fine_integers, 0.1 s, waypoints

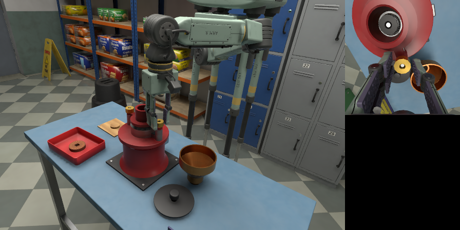R 761 163 199, 0 0 -100, -95 32 0, 34. Camera 1177 531 512, -70 -54 -47, -63 78 5
76094,16333,19919,-18320,25487,-3,3382

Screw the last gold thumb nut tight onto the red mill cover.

76074,16307,19882,-26465,16854,8,3386
